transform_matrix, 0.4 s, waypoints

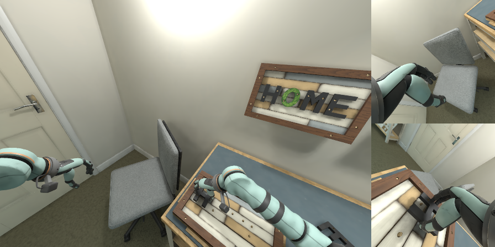R 431 -79 62, 1 -1 -100, 59 81 0, 53, tips 13 7 105, 18 73 105, 3 74 105. L 412 370 208, 0 0 -100, -98 18 0, 41, tips 13 -12 105, 18 -66 105, 3 -66 106. Base. Head 0 27. Camera 135 1 621, 84 0 -54, 0 -100 0
right matrix: -0.811 0.586 0.005 0.431 0.586 0.811 -0.007 -0.079 -0.008 -0.003 -1.000 0.062; gripper: 0.053; thumb: 0.013 0.007 0.105; index: 0.018 0.073 0.105; middle: 0.003 0.074 0.105
left matrix: -0.175 -0.984 0.003 0.412 -0.984 0.175 0.005 0.370 -0.005 -0.002 -1.000 0.208; gripper: 0.041; thumb: 0.013 -0.012 0.105; index: 0.018 -0.066 0.105; middle: 0.003 -0.066 0.106
base: 0.000 0.000 0.000
head: -0.001 0.475

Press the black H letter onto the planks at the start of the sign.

right matrix: -0.811 0.586 0.009 0.431 0.586 0.811 -0.003 -0.080 -0.009 0.003 -1.000 0.059; gripper: 0.038; thumb: 0.013 0.021 0.104; index: 0.018 0.065 0.105; middle: 0.003 0.070 0.105
left gripper: 0.042; index: 0.018 -0.067 0.105
head: -0.001 0.476
